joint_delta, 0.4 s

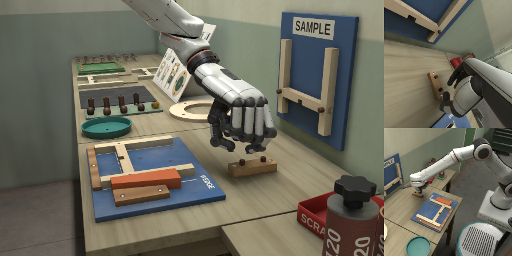R joints -32 42 84 -70 78 81, 675 201 43, -7 -18 -98, 66 -74 9, 11, tips 25 42 155, 25 89 157, 9 61 105, -14 57 94, -30 56 85. Torso joints 501. Base. Camera 394 -496 362, 23 91 -33, 97 -26 -2

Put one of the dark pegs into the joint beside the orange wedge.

R498523472491528497498t500502499i500499500m500501500r499500500l500500499 B500500500
